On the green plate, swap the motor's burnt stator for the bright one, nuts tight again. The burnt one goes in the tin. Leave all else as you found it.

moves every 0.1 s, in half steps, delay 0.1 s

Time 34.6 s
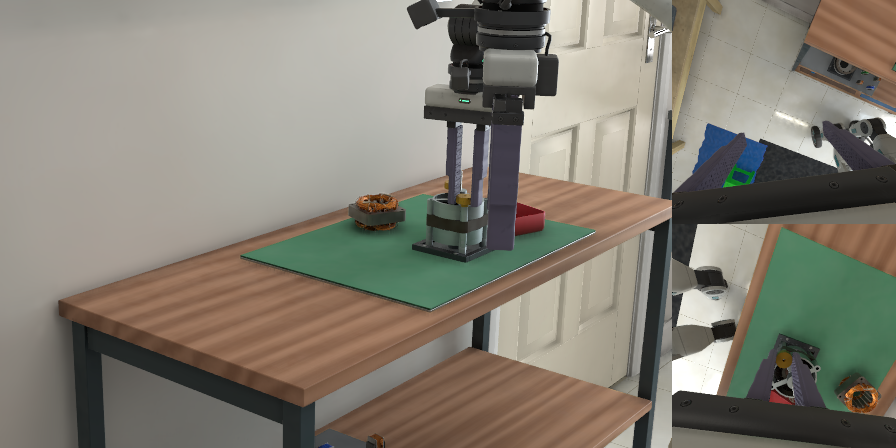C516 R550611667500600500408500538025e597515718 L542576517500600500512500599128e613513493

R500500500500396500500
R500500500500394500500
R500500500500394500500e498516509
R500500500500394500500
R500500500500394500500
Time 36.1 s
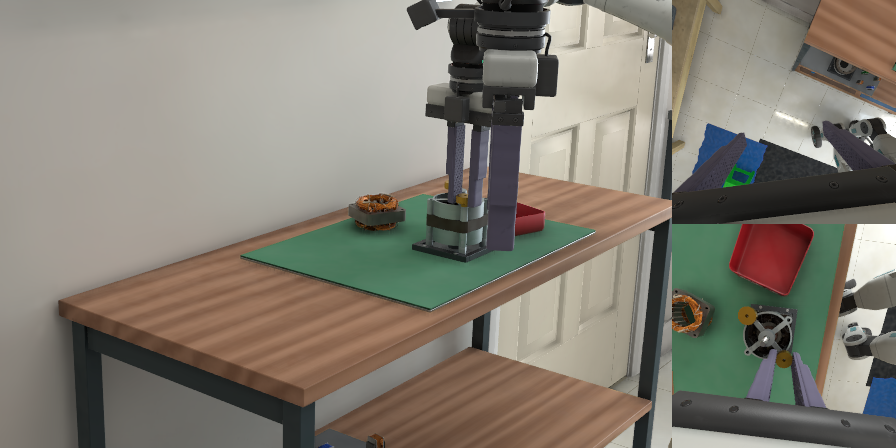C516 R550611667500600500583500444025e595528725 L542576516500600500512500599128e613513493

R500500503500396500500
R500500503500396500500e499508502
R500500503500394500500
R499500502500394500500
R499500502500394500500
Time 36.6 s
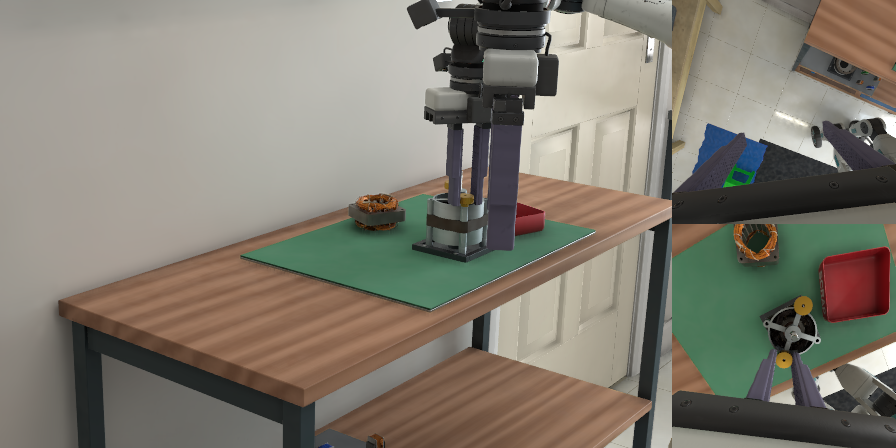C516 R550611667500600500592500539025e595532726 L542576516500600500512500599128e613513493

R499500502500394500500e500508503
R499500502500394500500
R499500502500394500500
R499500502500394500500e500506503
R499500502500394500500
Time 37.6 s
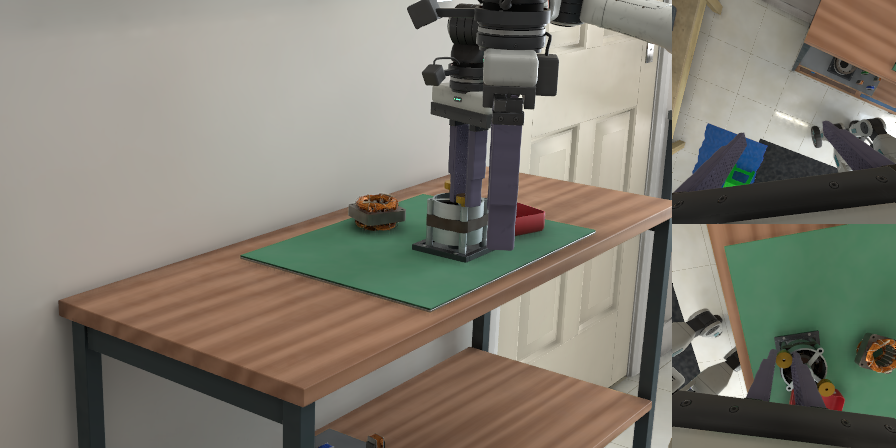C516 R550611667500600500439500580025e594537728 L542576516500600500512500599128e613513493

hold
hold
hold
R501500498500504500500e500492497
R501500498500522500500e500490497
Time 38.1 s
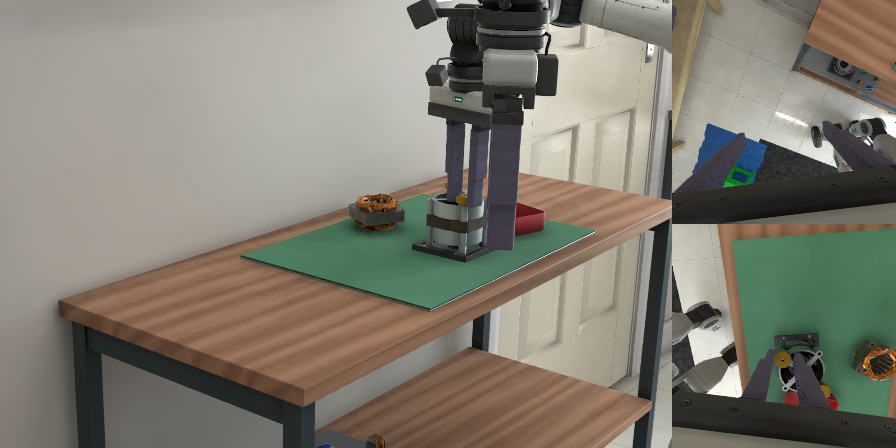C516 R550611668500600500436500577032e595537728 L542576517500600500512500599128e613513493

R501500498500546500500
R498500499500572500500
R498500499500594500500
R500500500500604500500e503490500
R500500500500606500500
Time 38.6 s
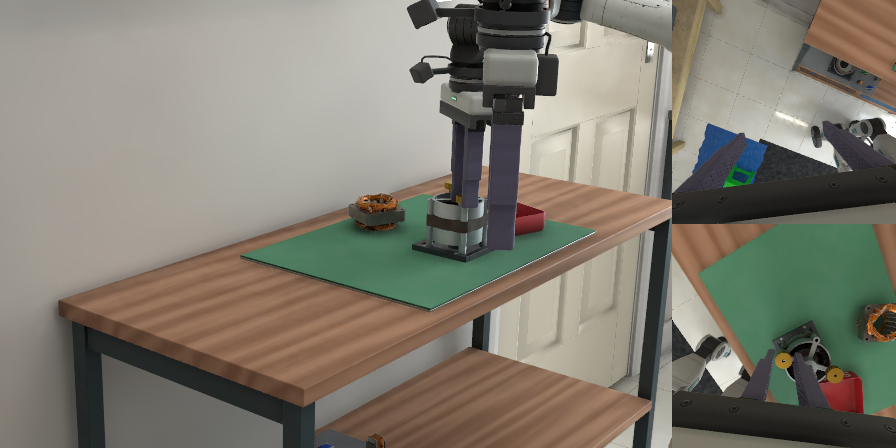C516 R550611667500600500482500598032e594536727 L542576517500600500512500599128e613513493

R500500500500606500500
R500500500500606500500e501490498
R502500501500606500500
R500500500500606500500
R500500500500606500500e501486496
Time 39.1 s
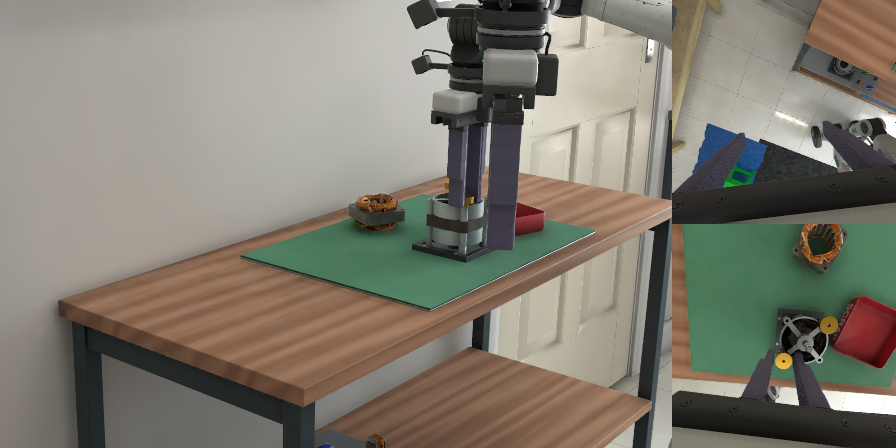C516 R550611667500600500573500568032e595533727 L542576517500600500512500599128e613513493

R500500500500606500500
R500498500500606500500
R500500500500606500500e503486497
R500500500500606500500
R501500498500606500500
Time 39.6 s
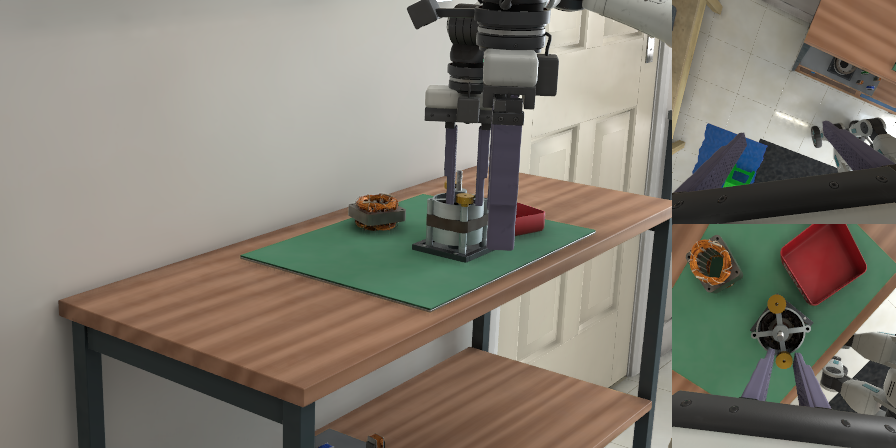C516 R550611667500600500597500476032e595530726 L542576517500600500512500599128e613513493

R498500499500606500500
R500500500500604500500e501486496
R500500500500606500500
R500500500502606501500
R500500500502606501500e502480491
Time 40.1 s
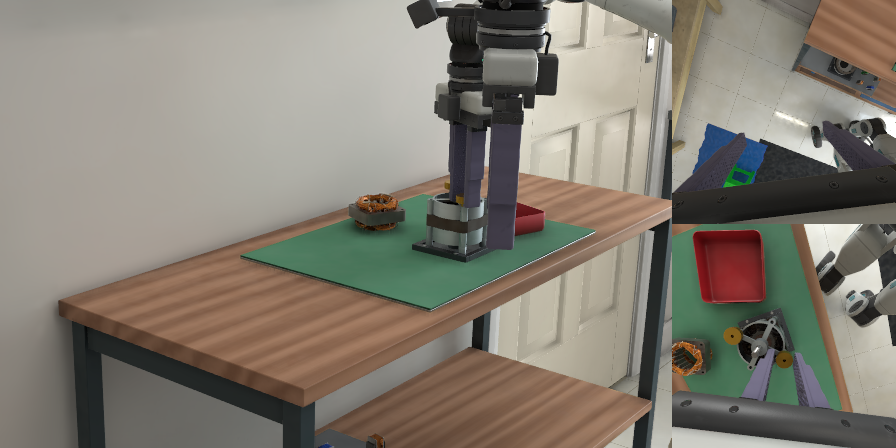C516 R550611667501600500533500405032e595527724 L542576517500600500512500599128e613513493

R500500500500606500500
R500500500500606500500
R500500500500606500500
R500498500500606500500e504480493
R500500500500606500500
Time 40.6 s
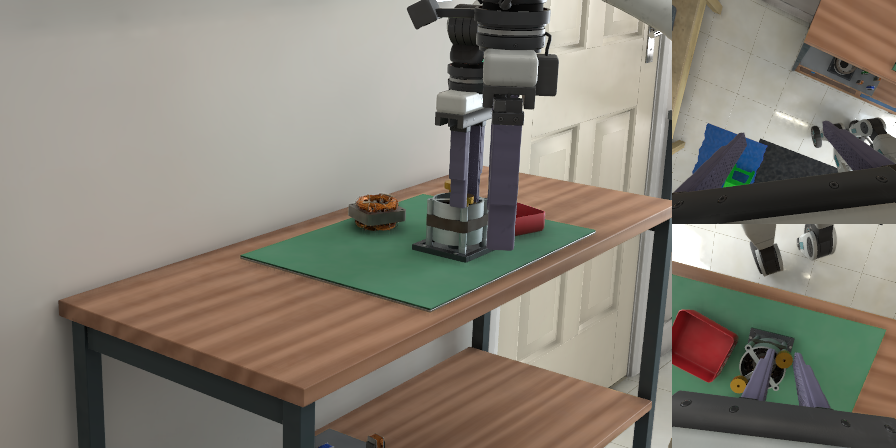C516 R550611667500600500438500421032e596522723 L542576517500600500512500599128e613513493

R500500500500604500500
R500500500500604500500
R502500501500606500500e503476484
R500500500500602500500
R500500500500584500500
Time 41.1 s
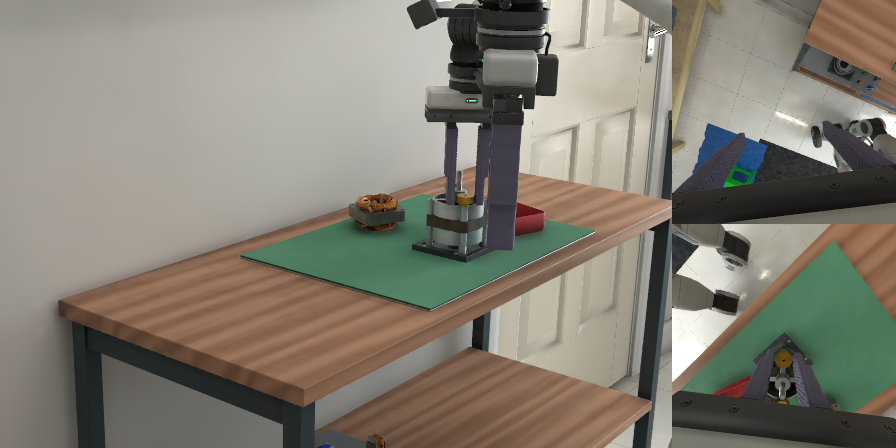C516 R550611667500600500400500508032e597517720 L542576517500600500512500599128e613513493

R500500500500560500500
R500500500500532500500
hold
R500500500500502500500
R500500500500500500468
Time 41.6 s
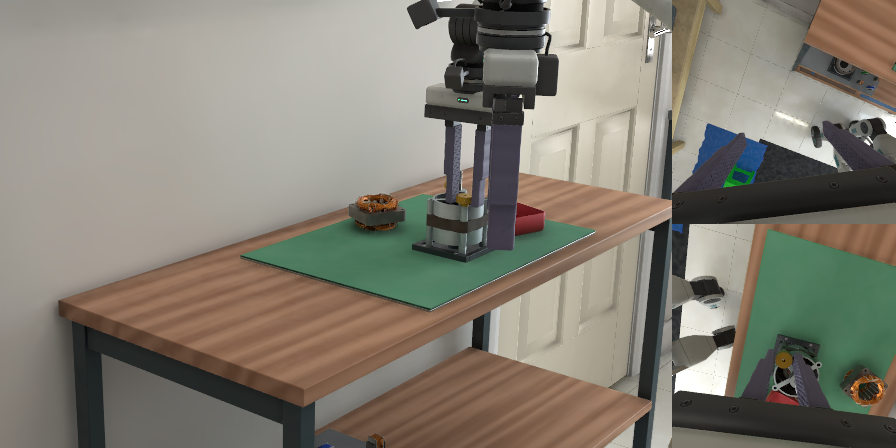C516 R550611667500600500415500553032e597514718 L542576516500600500512500599128e613513493

hold
hold
hold
hold
hold
hold
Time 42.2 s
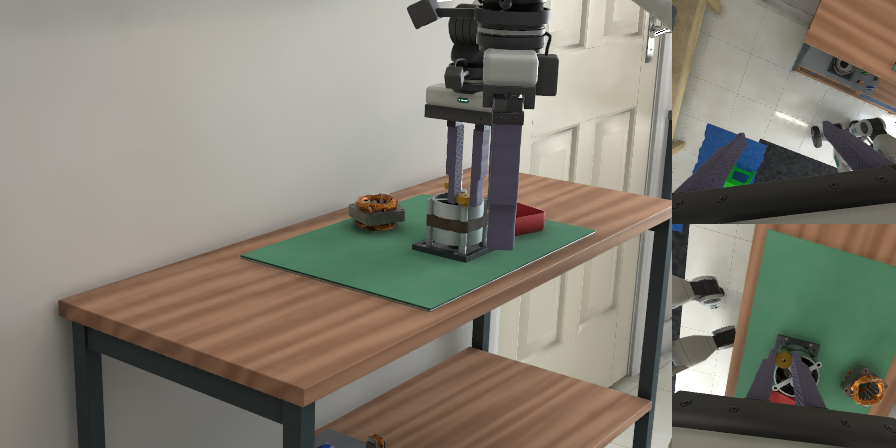C516 R550611667500600500415500553025e597514718 L542576516500600500512500599128e613513493

hold
R500500500500478500500
R500500500500452500500
R500500500500426500500
R500500500500406500500
R500500500500396500500e496516507
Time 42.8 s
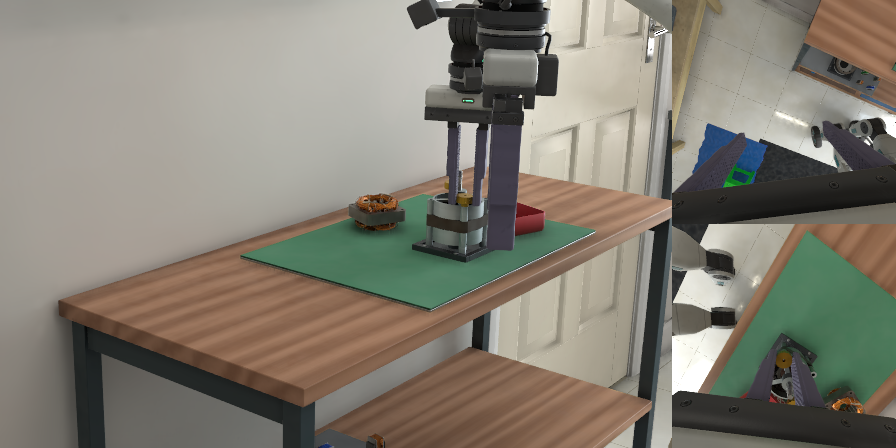C516 R550611667500600500401500514025e597516720 L542576517500600500512500599128e613513493

R500500500500394500500
R500500500500394500500
R500500500500394500500
R500500500500394500500
R500500500500394500500e498512506
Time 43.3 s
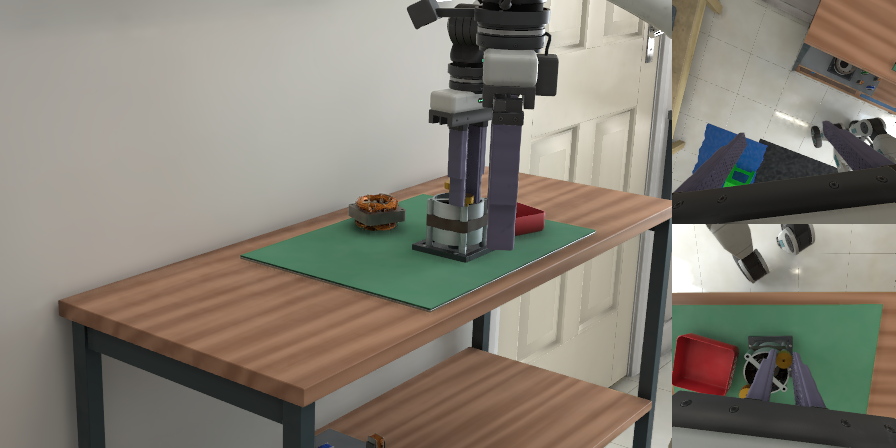C516 R550611667500600500435500424025e596522722 L542576517500600500512500599128e613513493

R500500500500394500500
R500500500500394500500
R500500500500394500500
R500500500500394500500
R500500500500394500500e501510506
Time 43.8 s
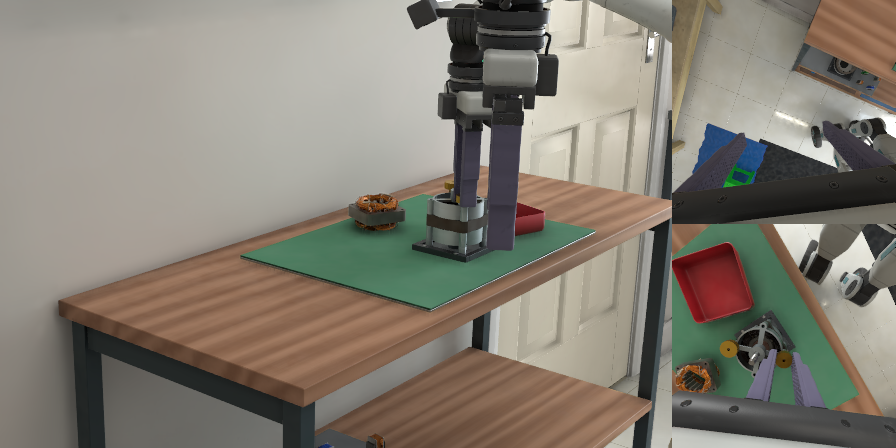C516 R550611667500600500528500404025e595526724 L542576517500600500512500599128e613513493

R500500500500394500500
R500500500500394500500
R500500500500394500500
R500500500500394500500e502506504
R499500502500394500500
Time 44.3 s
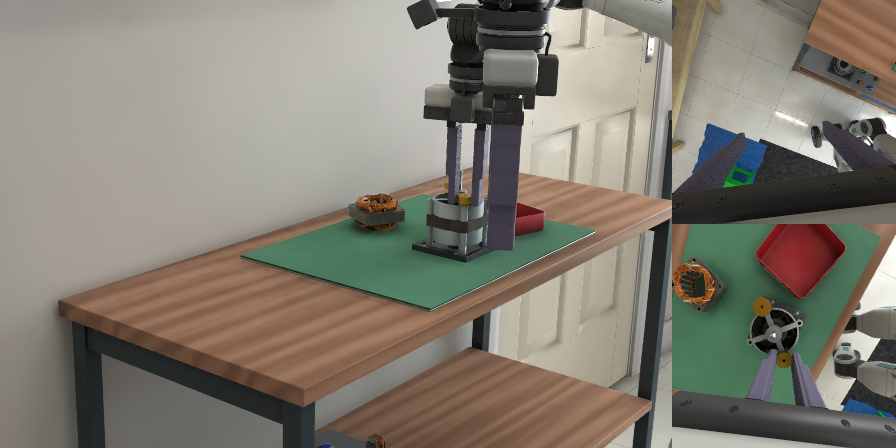C516 R550611667500600500596500471025e595530726 L542576517500600500512500599128e613513493

R499500502500394500500
R499500502500396500500
R499500502500396500500
R499500502500394500500e500506503
R499500502500394500500
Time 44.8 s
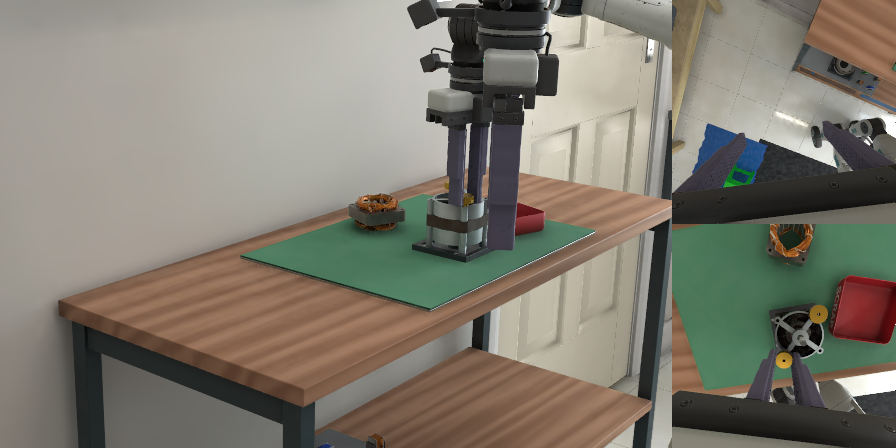C516 R550611667500600500577500564025e595533726 L542576516500600500512500599128e613513493

R499500502500394500500
R499500502500394500500
R499500502500394500500e500508503
R500500500500394500500
R500500500500398500500
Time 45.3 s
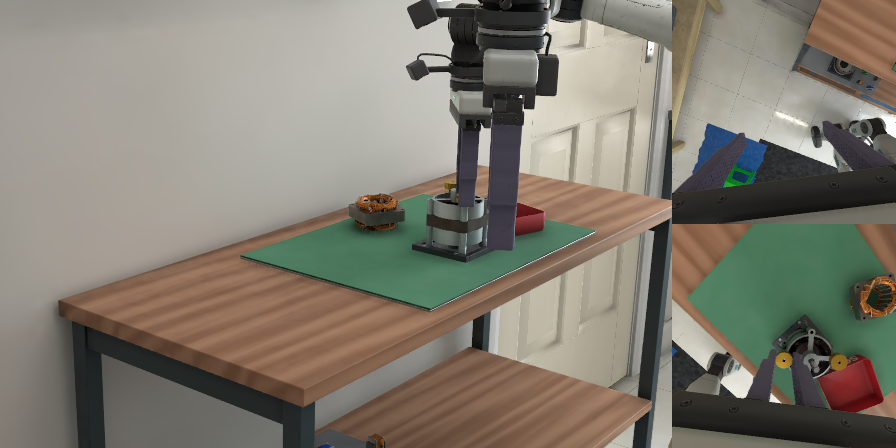C516 R550611667500600500488500599025e595535727 L542576516500600500512500599128e613513493

R500500500500416500500
R500500500500440500510e500500500
R500500500500468500507
hold
R500500500500498500500
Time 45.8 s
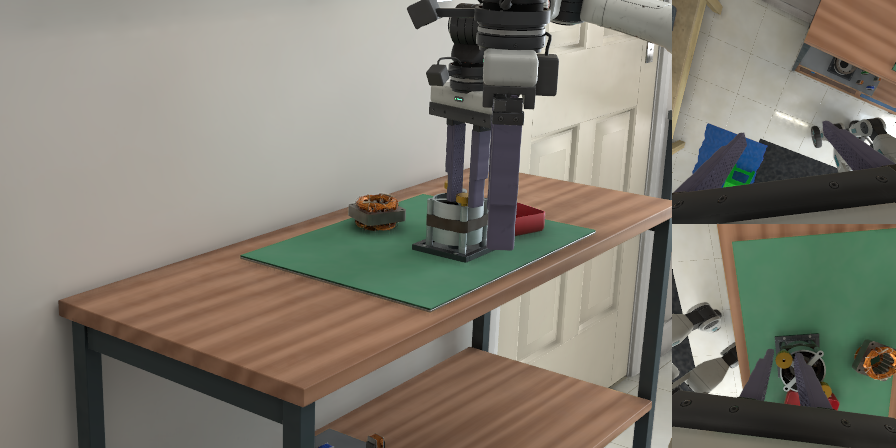C516 R550611667500600500436500577035e595537727 L542576516500600500512500599128e613513493

R500500500500504500500
R500500500500522500500
R500500500500546500500
R500500500500574500500
R500500500500594500500e501490498
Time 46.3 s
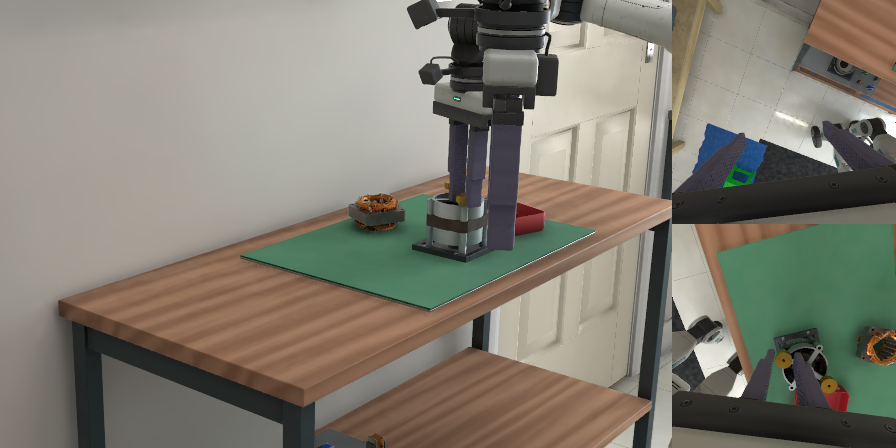C516 R550611667500600500456500590032e595537727 L542576517500600500512500599128e613513493

R500500500500604500500
R500500500500606500500
R500500500498606499500e501490498
R500498500498606499500
R500498500500606500500
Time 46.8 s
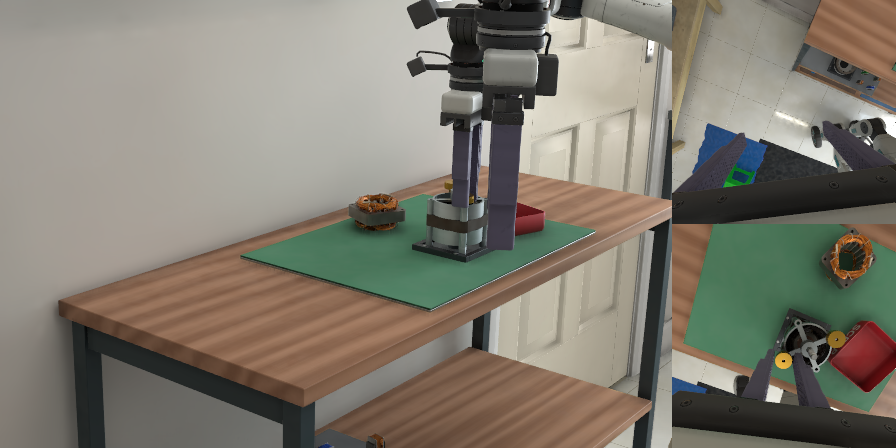C516 R550611667500600500550500587032e595534727 L542576517500600500512500599128e613513493

R500500500500606500500e501486496
R500502500500606500500
R500500500500606500500
R500500500500604500500
R500500500500604500500
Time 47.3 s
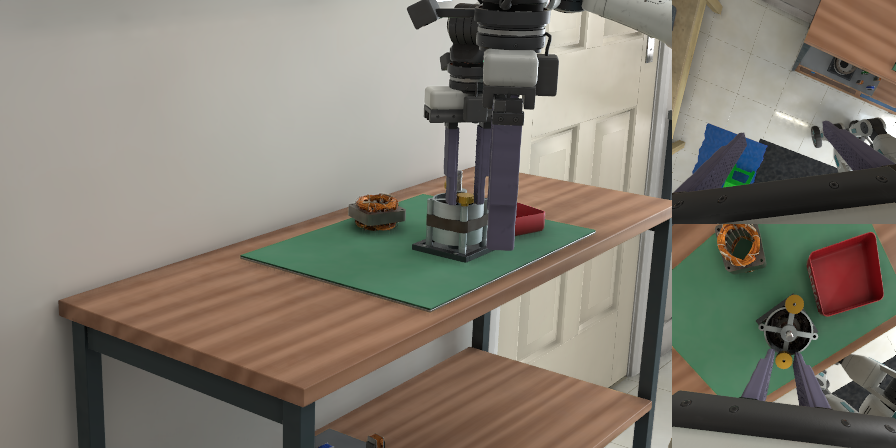C516 R550611667500600500600500505032e595531726 L542576517500600500512500599128e613513493

R500500500500606500500e501486496
R500500500500606500500
R500500500500606500500
R500500500500606500500e502482494
R500500500500606500500
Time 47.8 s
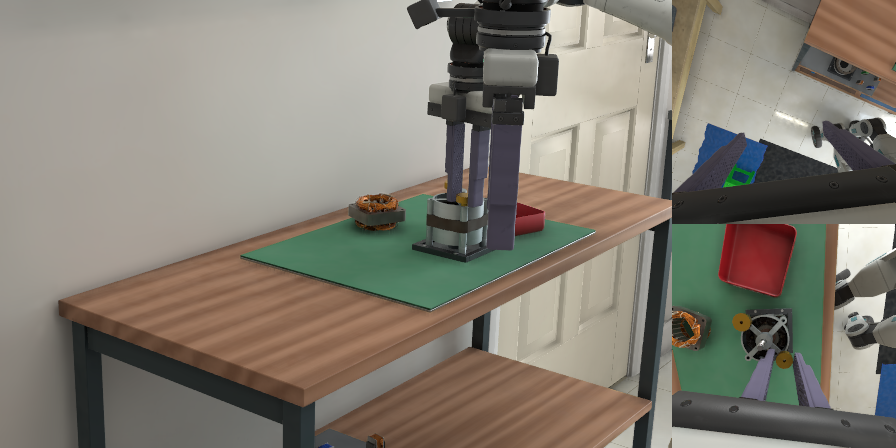C516 R550611667500600500559500419032e595528725 L542576517500600500512500599128e613513493

R501498498500606500500
R500500500500606500500
R500500500500606500500
R500500500500606500500e501482490
R500500500500606500500
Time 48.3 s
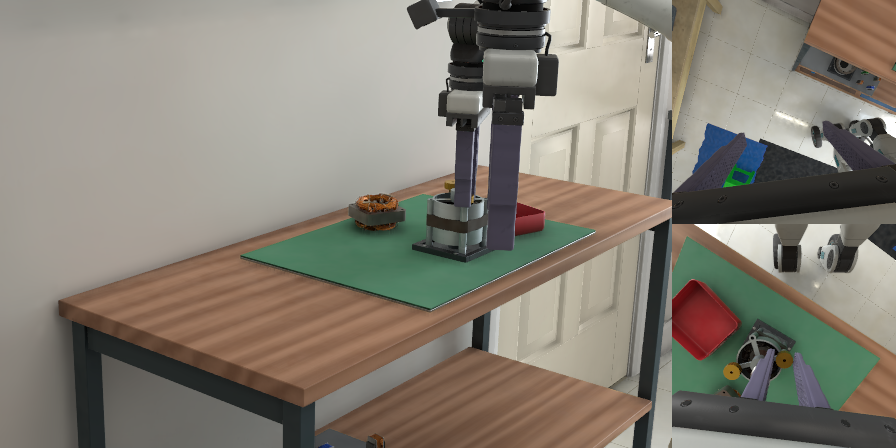C516 R550611667500600499464499407032e596524724 L542576517500600500512500599128e613513493

R500500500501606498500
R500500500501606498500e500478487
R500500500500606500500
R500500500500606500500
R500500500500604500500
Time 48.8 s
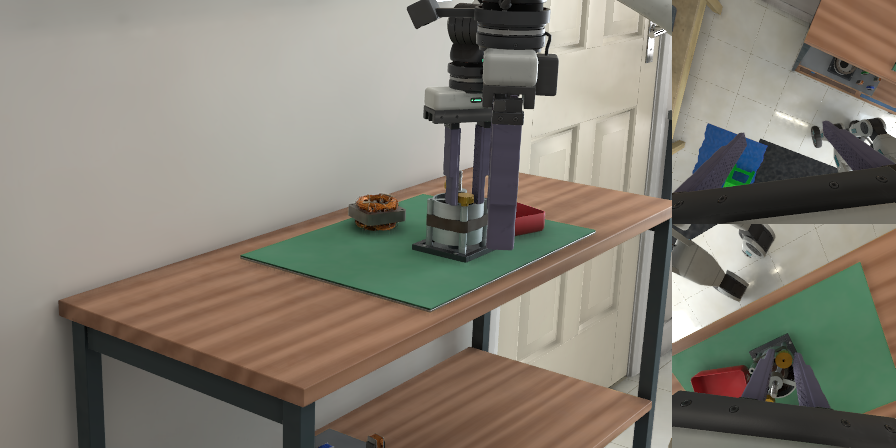C516 R550611667500600500402500479032e596519721 L542576516500600500512500599128e613513493

R500500500500602500500
R500500500500584500500e503478484
R500500500500560500500
R500498500500532500500
hold
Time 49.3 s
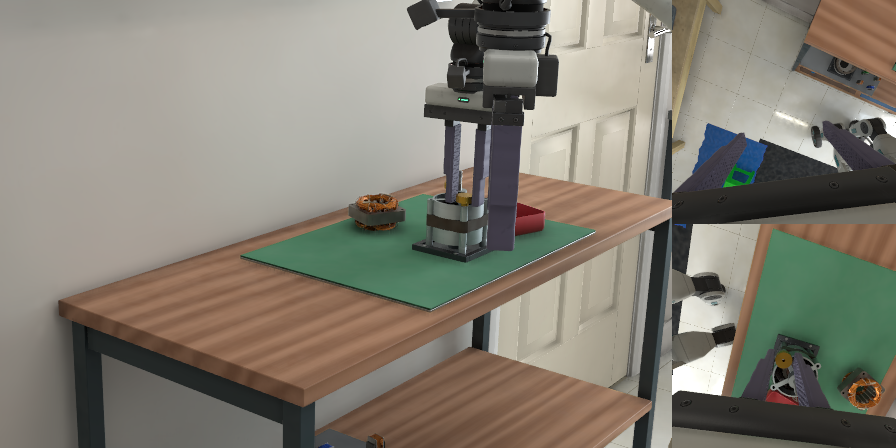C516 R550611667500600500414500552032e597514718 L542576516500600500512500599128e613513493

hold
R500500500501500498468
hold
hold
hold
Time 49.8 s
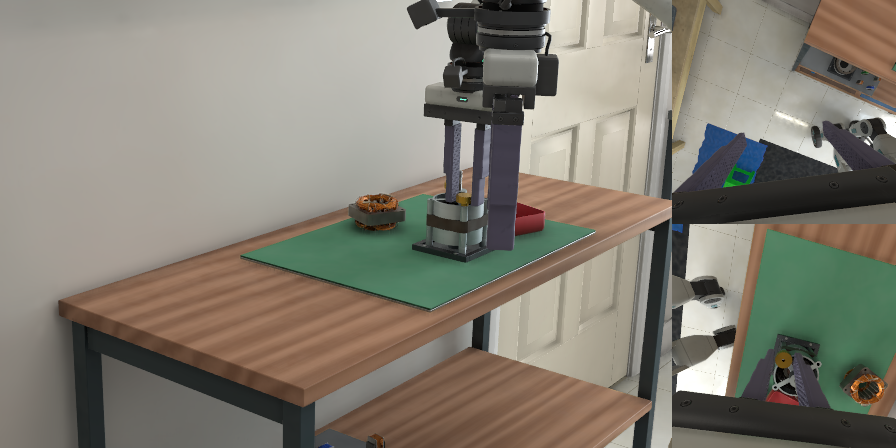C516 R550610667500600500415500553030e597514718 L542576516500600500512500599128e613513493

hold
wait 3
R500502500500478500500
R500502500500452500500
R500502500499426502500
R500502500499404502500
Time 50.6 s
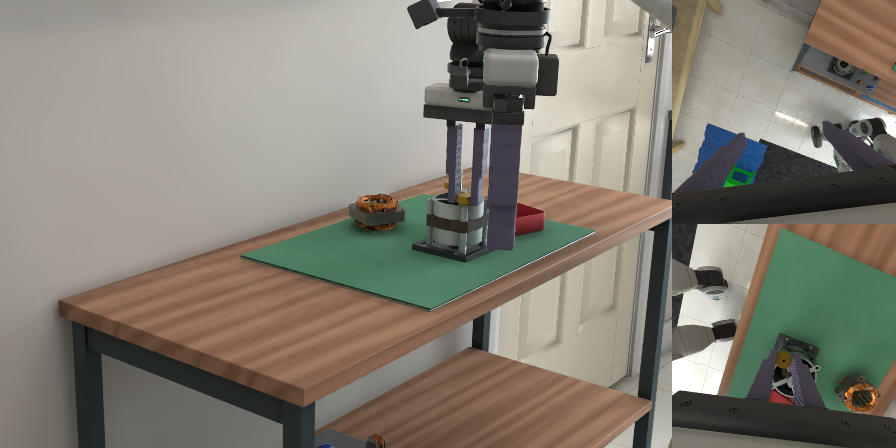C516 R550610667500600500408500538025e597515718 L542576517500600500512500599128e613513493

R500502500500394500500
R500502500500394500500
R500502500500394500500e499516510
R500502500500394500500
R500502500500394500500
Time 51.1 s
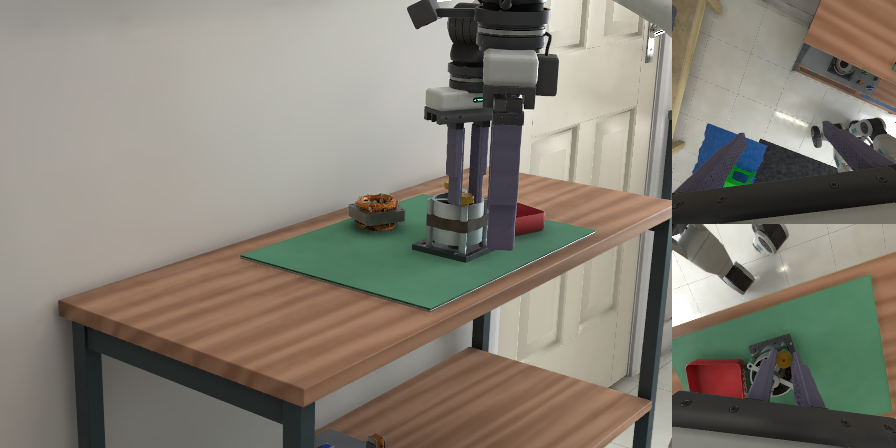C516 R550610667500600500415500447025e596520722 L542576517500600500512500599128e613513493

R500502500500394500500
R500502500498394499500e499514507
R500502500498394499500
R500502500500394500500
R500502500500394500500
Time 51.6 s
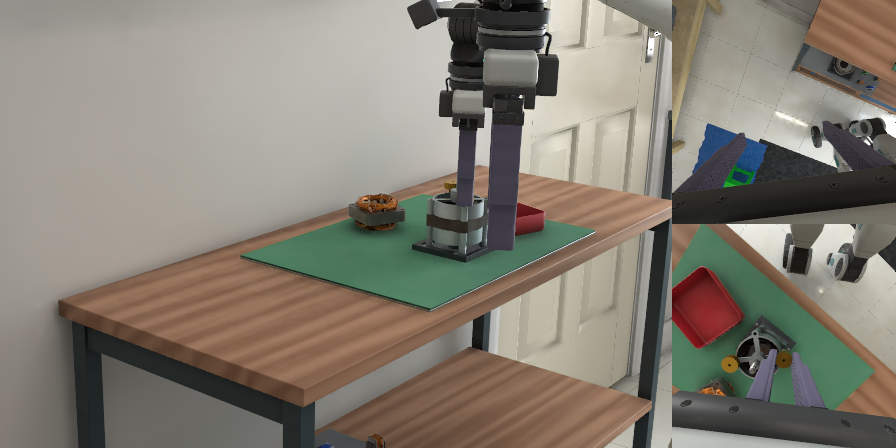C516 R550610667500600500498500400025e596525724 L542576516500600500512500599128e613513493

R500502500498394499500
R500502500498394499500e499510504
R500502500500394500500
R500502500500394500500
R500502500500394500500
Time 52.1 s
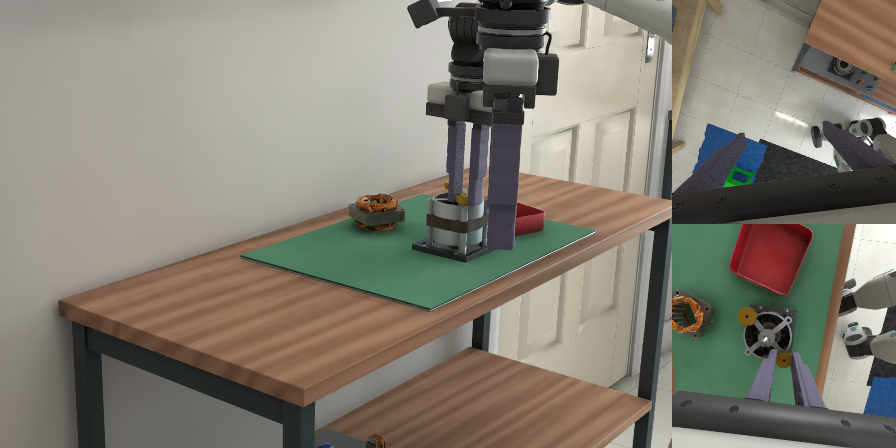C516 R550610667500600500583500444025e595528725 L542576516500600500512500599128e613513493

R500502500500394500500
R500502500500394500500e499508502
R500502500500394500500
R500502500500394500500
R499502502500394500500
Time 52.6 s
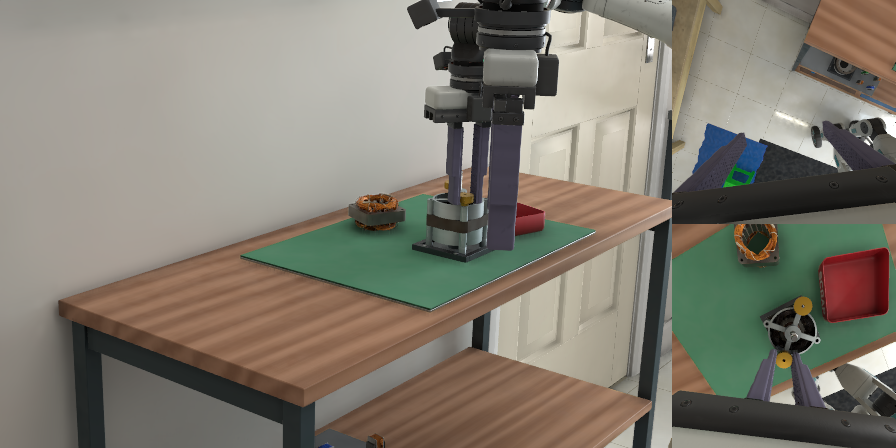C516 R550610667500600500592500539025e595532726 L542576516500600500512500599128e613513493

R499500502500394500500e499508502
R500500500500394500500
R500498500500394500500
R500496500500394500500
R500496500500394500500e500502500
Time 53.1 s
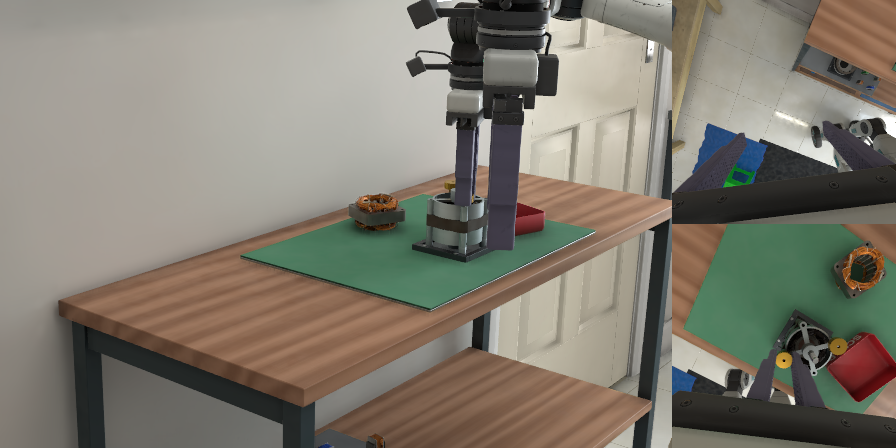C516 R550610667500600500518500598025e595535727 L542576517500600500512500599128e613513493

R500494500500398500500
R500494500500416500500
R500494500500440500500
R500494500502468501500
R500494500502488501500
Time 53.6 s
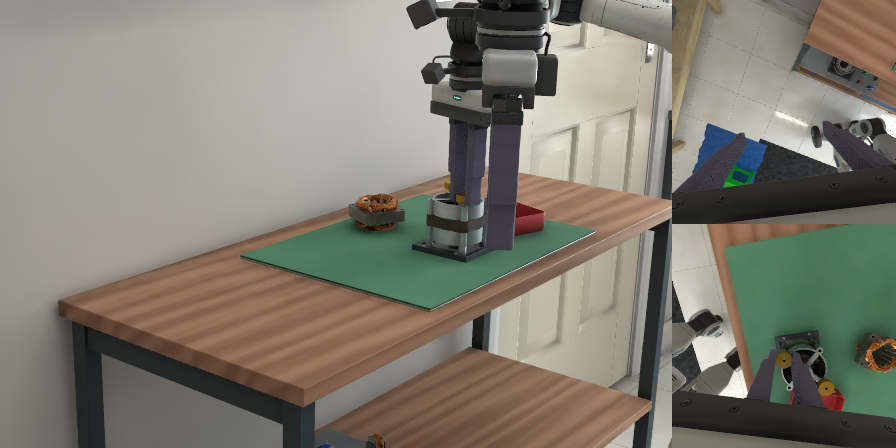C516 R550610667500600500440501580025e595537727 L542576517500600500512500599128e613513493

hold
hold
R500498500
R500500500500500500510
R500502500500500500507
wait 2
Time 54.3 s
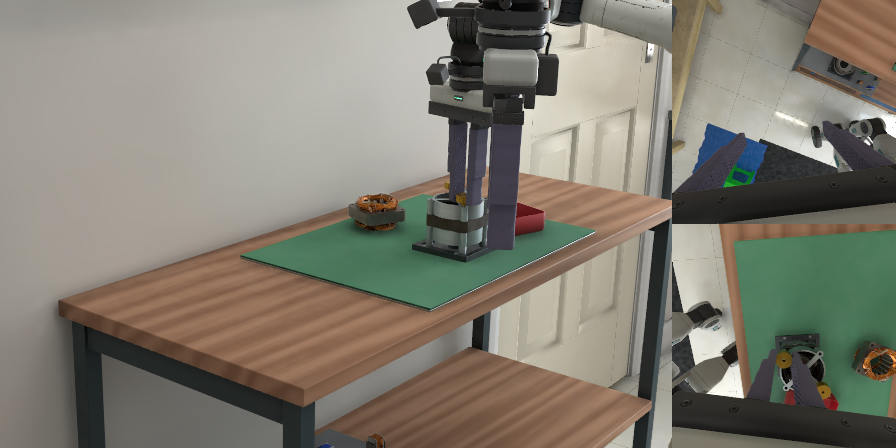C516 R550610667500600500436500576031e595537727 L542576517500600500512500599128e613513493

R500502500500504500500
R500500500500522500500
R500500500500546500500
R500500500500574500500e501488498
R502500501500594500500
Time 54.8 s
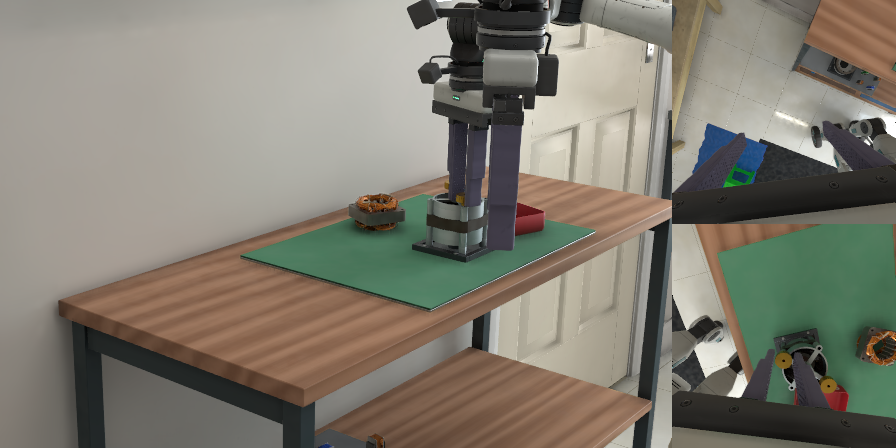C516 R550610667500600500456500590032e594537727 L542576517500600500512500599128e613513493

R500500500500604500500
R500502500500606500500
R500500500500606500500e501490498
R501498498500606500500
R500498500500606500500
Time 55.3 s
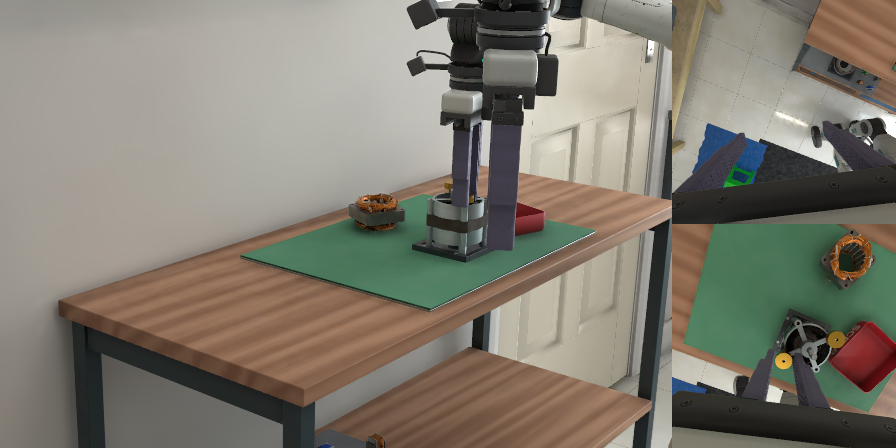C516 R550610667500600500550500587032e595534727 L542576517500600500512500599128e613513493

R500502500500606500500e503484497
R500500500500606500500
R500498500500606500500
R500500500500606500500
R500500500500606500500
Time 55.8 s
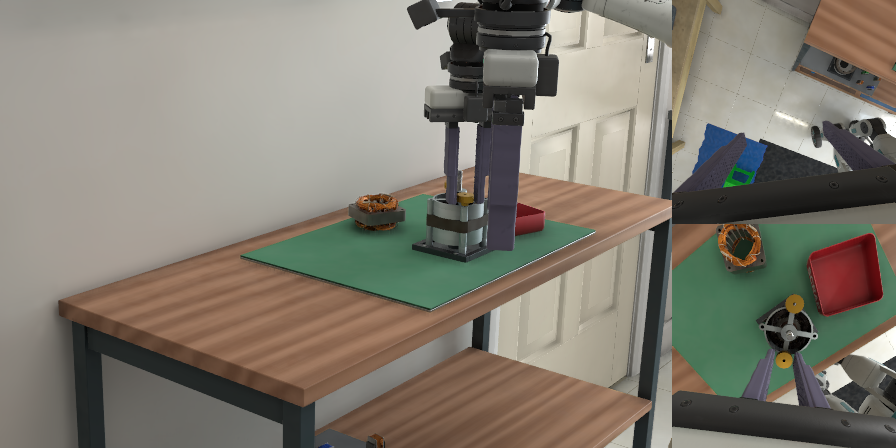C516 R550610667500600500600500505032e595531726 L542576516500600500512500599128e613513493

R500500500499606502500e503486497
R500500500499606502500
R500500500500606500500
R500500500500606500500e501484493
R500500500500606500500
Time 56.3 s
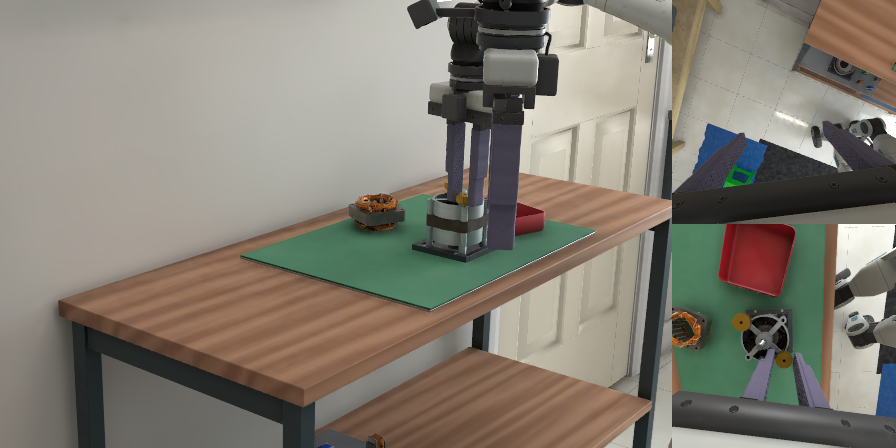C516 R550610667500600500559500419032e595528725 L542576517500600500512500599128e613513493

R500500500500606500500
R500500500500606500500
R500500500500606500500e502480491
R500500500500606500500
R500500500500602500500
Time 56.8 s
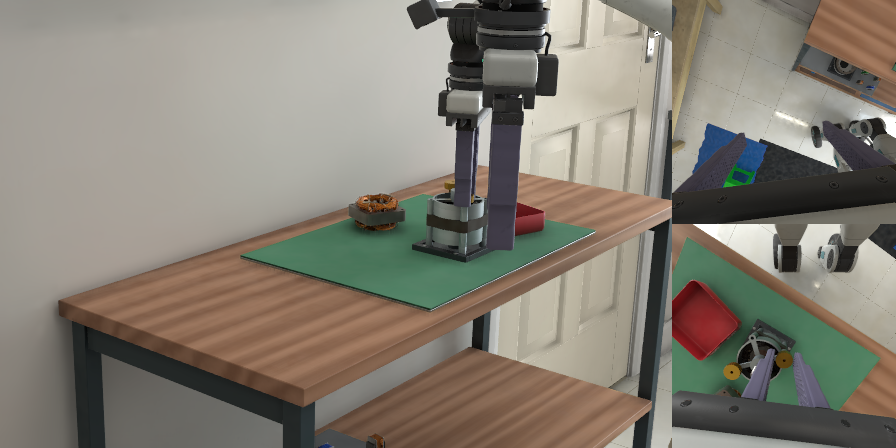C516 R550610667500600500464500407032e596524724 L542576517500600500512500599128e613513493

R500500500500584500500
R500500500500560500500
R500500500500532500500
hold
R500500500500502500500
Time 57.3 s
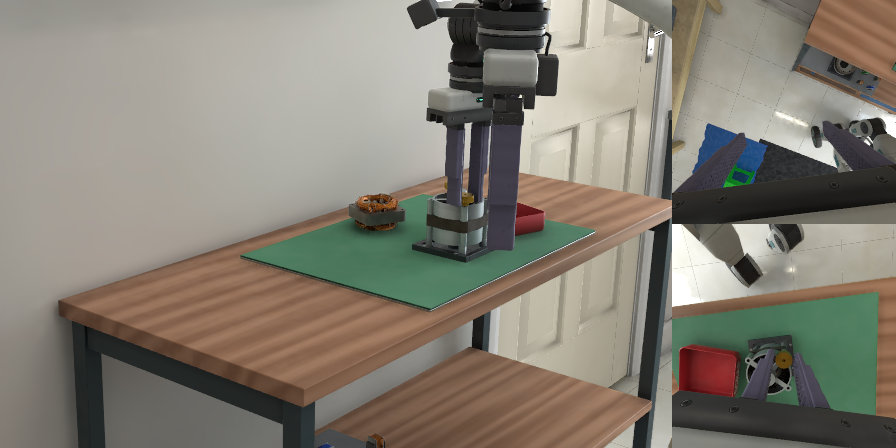C516 R550610667500600500419500441032e596521722 L542576516500600500512500599128e613513493

R500500500500500500468
hold
hold
hold
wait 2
R500500500500496500500
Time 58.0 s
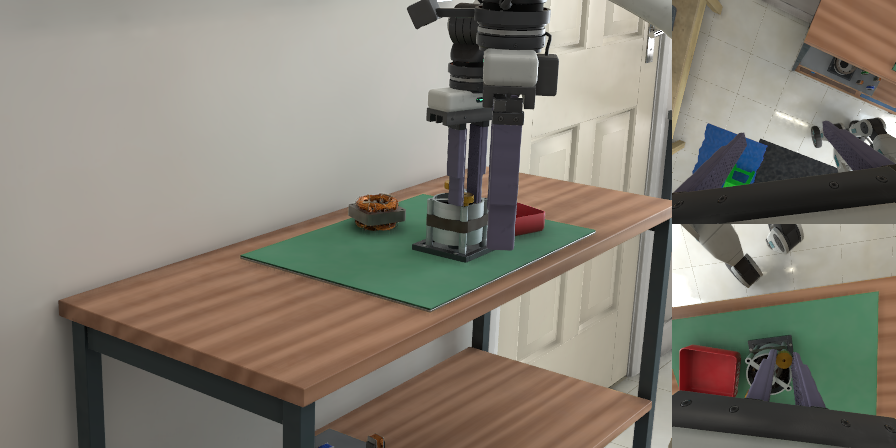C516 R550610667500600500419500441025e596521722 L542576517500600500512500599128e613513493

R500500500500478500500
R500500500500454500500
R500500500500426500500
R500500500500406500500e499510504
R500500500500398500500
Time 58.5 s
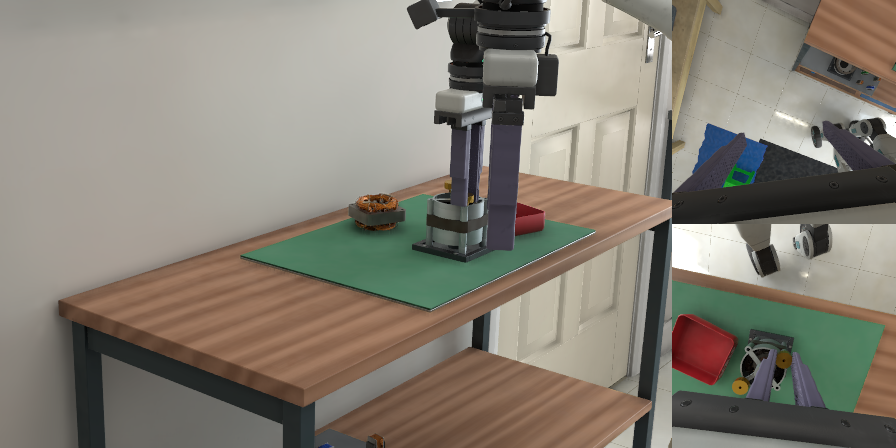C516 R550610667500600500451500413025e596523723 L542576517500600500512500599128e613513493

R500500500500394500500
R500500500500394500500
R500498500500394500500e499510504
R500498500500394500500
R500500500500394500500
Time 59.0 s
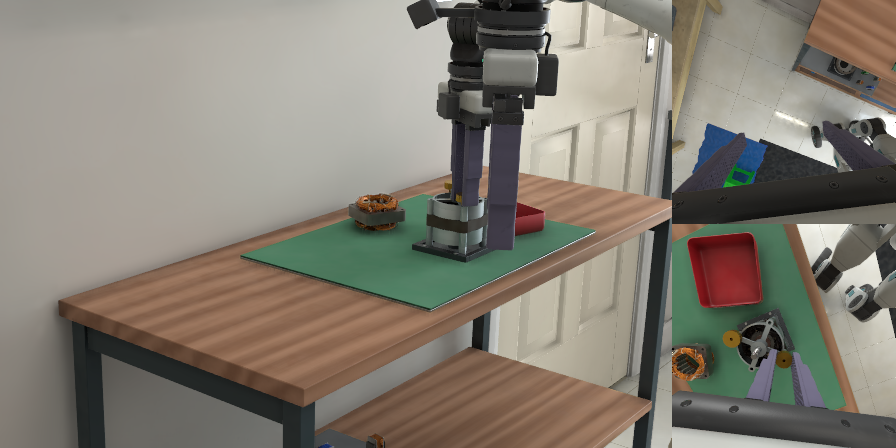C516 R550610667500600500546500411025e595527725 L542576517500600500512500599128e613513493

R500502500500394500500
R500500500500394500500e499510504
R500498500500394500500
R500500500500394500500
R500502500500394500500
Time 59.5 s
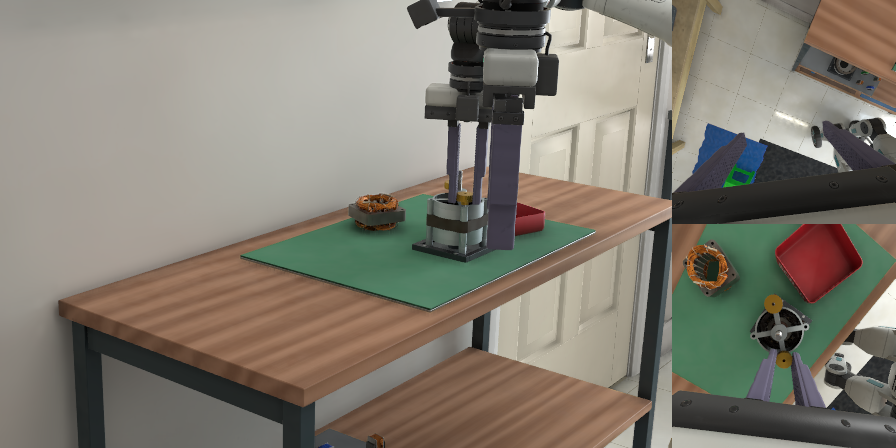C516 R550610667500600500599500490025e595530726 L542576516500600500512500599128e613513493

R500500500500394500500e500508503
R500498500500394500500
R500498500500394500500
R500500500500394500500e499508502
R500498500500394500500
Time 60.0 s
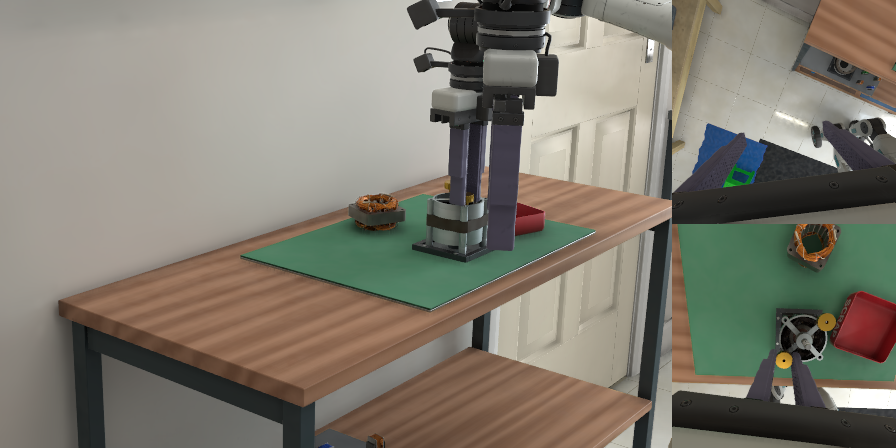C516 R550610667500600500562500578025e595534727 L542576517500600500512500599128e613513493

R500498500501394498500
R500498500500394500500
R500496500500394500500e500502500
R502496501500398500500
R500496500500416500500
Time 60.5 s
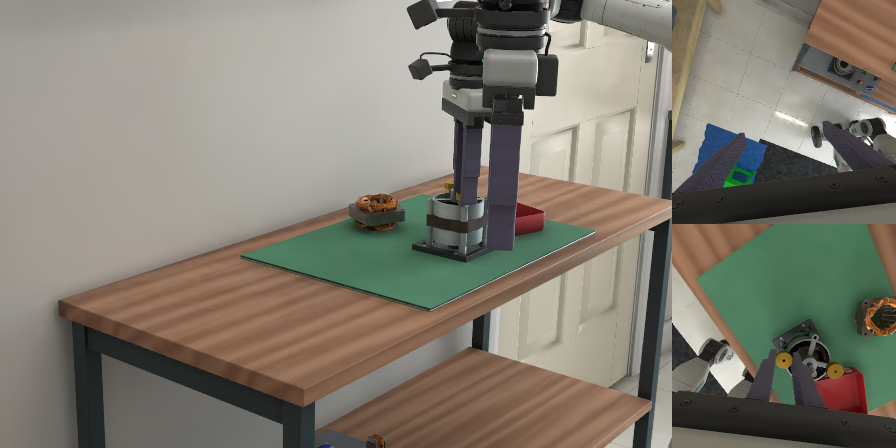C516 R550610667500600500469500595025e595536727 L542576517500600500512500599128e613513493

R500500500500440500500
R500500500500468500500
hold
R500498500502498501500
hold
